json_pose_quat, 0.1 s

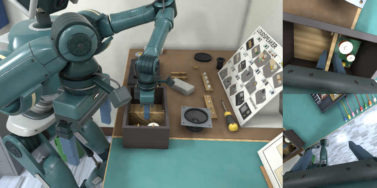R 382 -313 309, 0 0 -100, 0 -100 0, 110. L 354 74 66, 0 0 -100, 35 -94 0, 20. Base. Camera 606 -600 656, -31 76 -57, 93 38 0
{"right": {"position": [0.382, -0.313, 0.309], "rotation": [0.002, -1.000, 0.000, 0.001], "gripper": 0.110}, "left": {"position": [0.354, 0.074, 0.066], "rotation": [0.000, 0.984, 0.176, 0.001], "gripper": 0.020}, "base": [0.000, 0.000, 0.000]}

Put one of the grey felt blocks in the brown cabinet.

{"left": {"position": [0.354, 0.073, 0.081]}}
